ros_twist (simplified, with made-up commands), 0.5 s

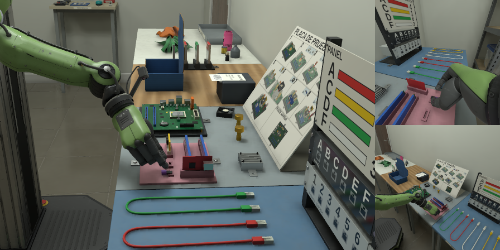R 425 -565 846, 57 2 -82, 4 -100 0, 11, tips 15 29 124, 15 66 126, 6 43 74, -10 40 66. Base. Camera 406 -1378 1273, 8 92 -39, 100 -8 2

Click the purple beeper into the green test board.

twist: {linear: {x: -0.001, y: 0.001, z: -0.018}, angular: {x: 0.00, y: 0.00, z: 0.00}}
gripper: {position: 0.011}
thumb: {thumb_x: 0.000, thumb_y: 0.000, thumb_z: 0.000}
index: {index_x: 0.000, index_y: 0.000, index_z: 0.000}
middle: {middle_x: 0.000, middle_y: 0.000, middle_z: 0.000}
ring: {ring_x: 0.000, ring_y: 0.000, ring_z: 0.000}
cmd_vel: {linear: {x: 0.000, y: 0.000}, angular: {z: 0.000}}
